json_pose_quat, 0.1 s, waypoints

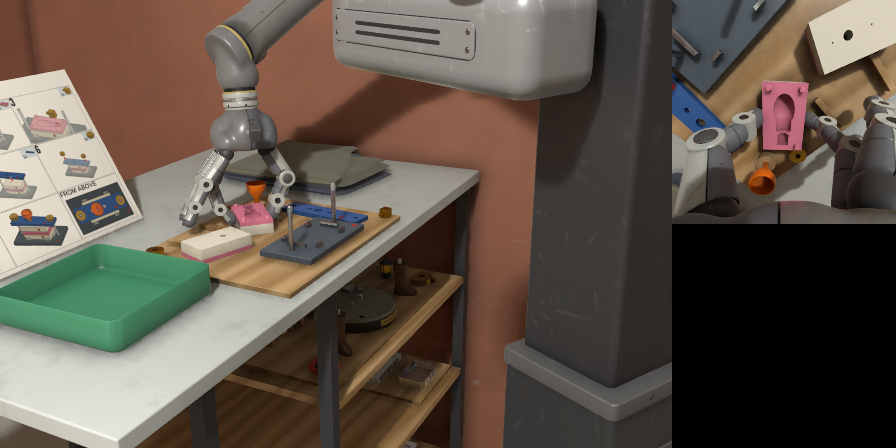R 683 1 35, -16 5 -99, 30 96 0, 49, tips 0 -38 176, 30 108 169, 0 35 177, -30 109 169. Base. Camera -502 586 470, 79 -51 -33, -55 -84 -3
{"arm": {"position": [0.683, 0.001, 0.035], "rotation": [0.083, -0.149, -0.985, -0.012], "gripper": 0.049, "thumb": [0.000, -0.038, 0.176], "index": [0.030, 0.108, 0.169], "middle": [0.000, 0.035, 0.177], "ring": [-0.030, 0.109, 0.169]}, "base": [0.000, 0.000, 0.000]}

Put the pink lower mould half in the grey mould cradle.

{"arm": {"position": [0.682, 0.001, 0.043], "gripper": 0.035, "thumb": [0.000, -0.014, 0.169], "index": [0.030, 0.101, 0.174], "middle": [0.000, 0.000, 0.165], "ring": [-0.030, 0.101, 0.174]}, "base": [0.001, 0.000, 0.000]}
